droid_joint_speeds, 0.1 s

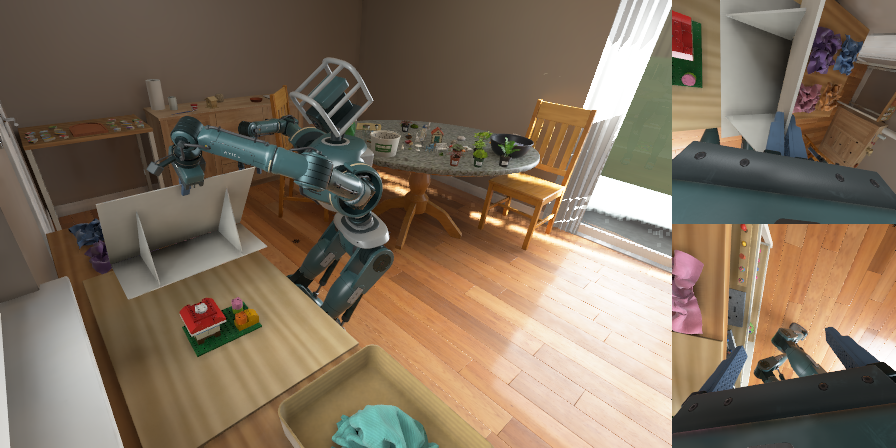R joints 81 96 -67 137 -79 100 -91, 270 -359 176, 0 -1 -100, -73 -68 1, 110. L joints 128 34 -112 62 139 -85 43, 559 181 389, 14 -48 -87, 24 -83 50, 3. Torso joints 306. Base. Camera 570 1184 828, -37 -78 -50, -91 41 3

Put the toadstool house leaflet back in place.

[0.00, 0.00, 0.00, 0.01, 0.00, 0.00, 0.00, 0.00, -0.29, -0.38, 0.11, 0.14, -0.13, 0.48, 0.33, 1.00, 0.000, 0.000, 0.000, 0.00]
